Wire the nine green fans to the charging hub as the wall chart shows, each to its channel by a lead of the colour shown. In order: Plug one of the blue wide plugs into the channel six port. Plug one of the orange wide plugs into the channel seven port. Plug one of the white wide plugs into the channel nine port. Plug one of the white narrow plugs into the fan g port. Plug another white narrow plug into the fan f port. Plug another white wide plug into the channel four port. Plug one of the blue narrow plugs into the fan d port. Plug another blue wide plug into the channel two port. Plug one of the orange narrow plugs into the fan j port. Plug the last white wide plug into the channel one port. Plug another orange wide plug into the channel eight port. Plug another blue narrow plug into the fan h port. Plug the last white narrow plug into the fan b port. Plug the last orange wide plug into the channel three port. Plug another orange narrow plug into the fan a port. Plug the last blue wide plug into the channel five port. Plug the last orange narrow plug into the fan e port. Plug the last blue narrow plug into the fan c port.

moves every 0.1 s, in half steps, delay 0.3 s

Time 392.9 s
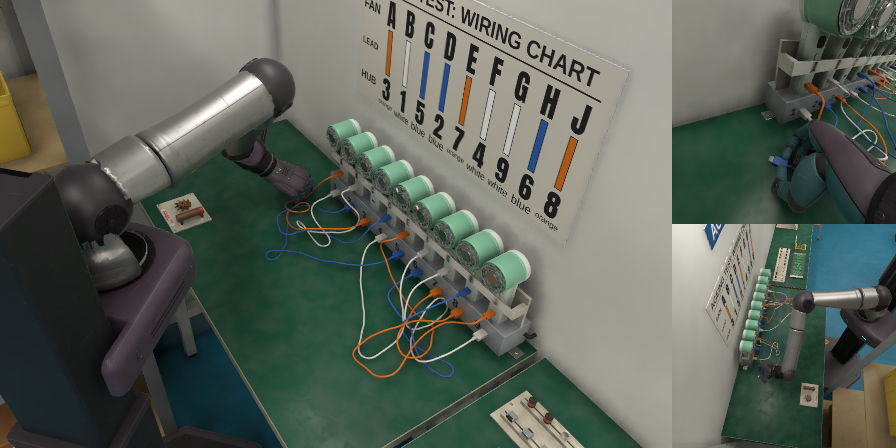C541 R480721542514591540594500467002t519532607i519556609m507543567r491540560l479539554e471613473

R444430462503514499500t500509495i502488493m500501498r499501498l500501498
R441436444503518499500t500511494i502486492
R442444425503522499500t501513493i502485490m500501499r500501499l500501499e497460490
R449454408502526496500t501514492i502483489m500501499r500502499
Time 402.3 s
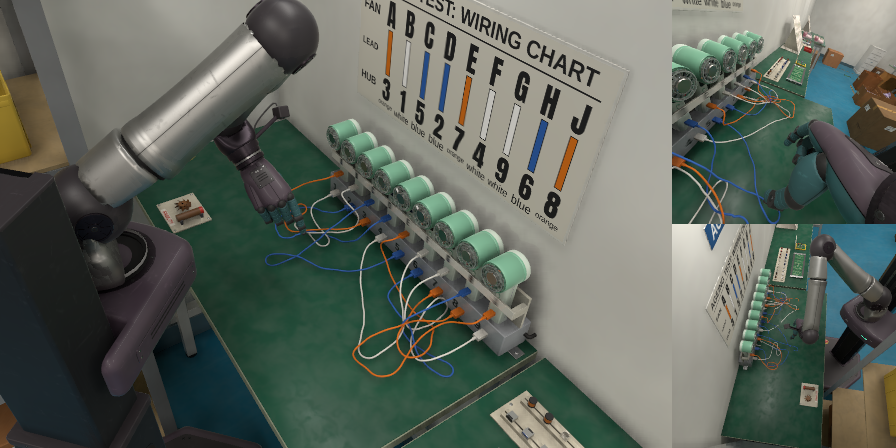C541 R478683472528595514548499412049t515503624i515590626m507543574r490541566l478539559e482575437

hold
hold
hold
hold
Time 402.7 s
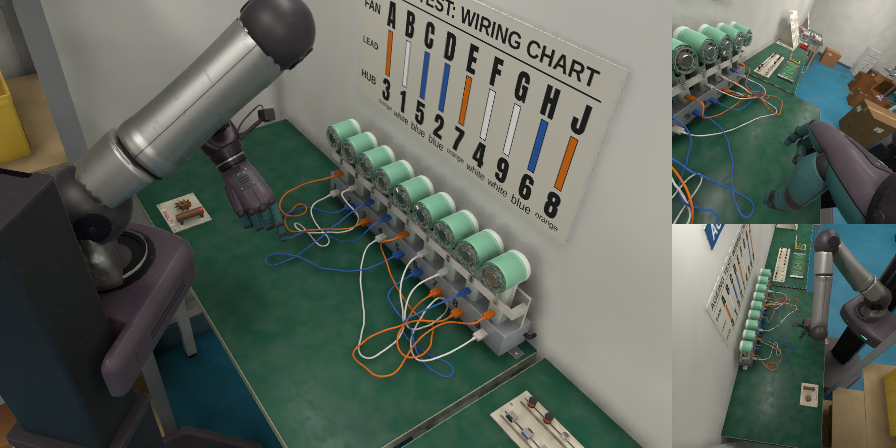C541 R471681466523596513548500412049t515503624i515590626m507543574r490541566l478539559e482571433

hold
hold
hold
hold
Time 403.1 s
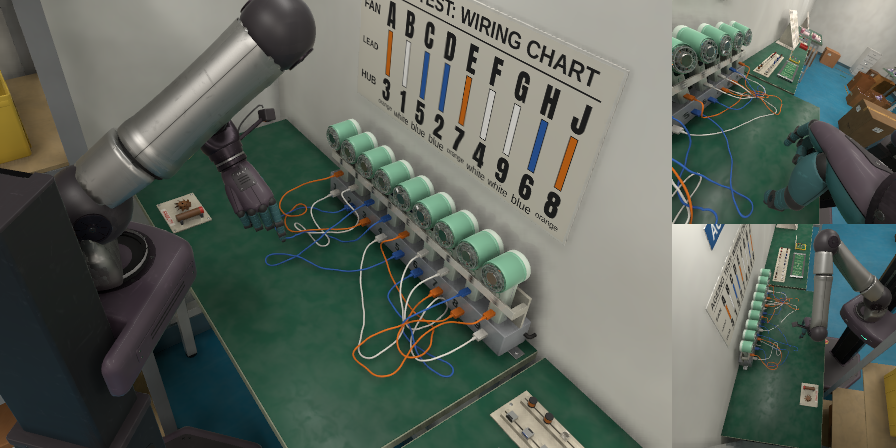C541 R471681466523597512548500412049t515503624i515590626m507543574r490541566l478539559e482571433

hold
hold
hold
hold
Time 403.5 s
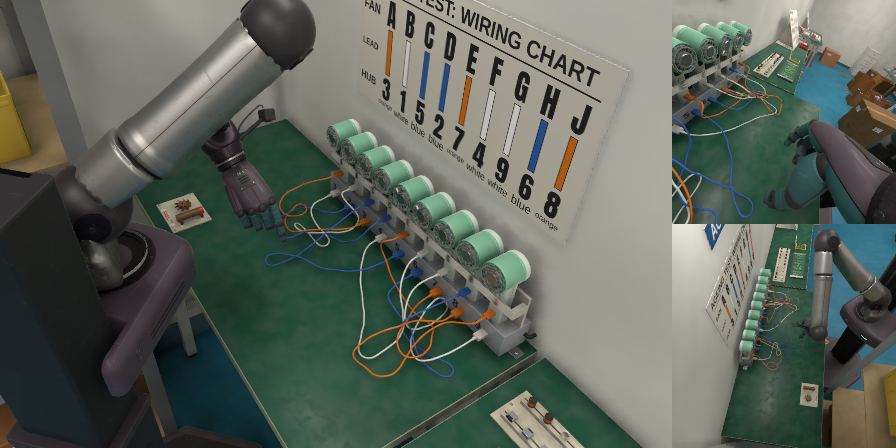C541 R471681466523597512548500412049t515503624i515590626m507543574r490541566l478539559e482571433

done
